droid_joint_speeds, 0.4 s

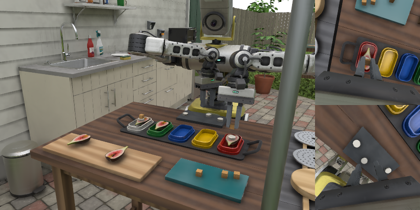R joints 105 8 -92 129 101 -81 67, 217 16 73, 2 1 -100, 80 -60 1, 37. L joints 96 44 -88 112 85 -89 67, 445 155 88, 22 0 -98, -3 -100 0, 15. Torso joints 353. Base. Camera 1248 250 407, -86 -39 -31, -41 91 0

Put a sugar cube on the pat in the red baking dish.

[-0.02, -0.09, 0.00, -0.03, 0.01, -0.01, -0.05, 0.69, -0.01, 0.06, 0.01, 0.09, 0.00, 0.02, -0.05, 0.89, 0.000, 0.000, 0.000, 0.000]
